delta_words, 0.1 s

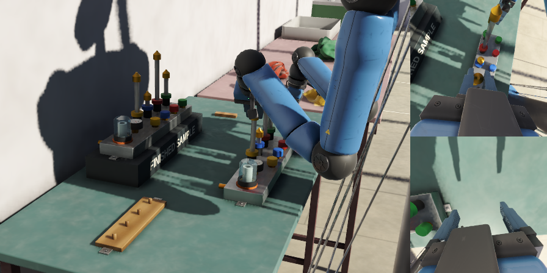R 308 593 1775, -13 99 4, 31 0 95, 94. L 154 464 1447, 16 75 64, 97 0 -24, 24. Base. Camera 655, 1 35 94, 100 -3 0

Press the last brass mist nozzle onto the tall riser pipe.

R left 1 L up 2 tipnear 1 close 22 B500500500
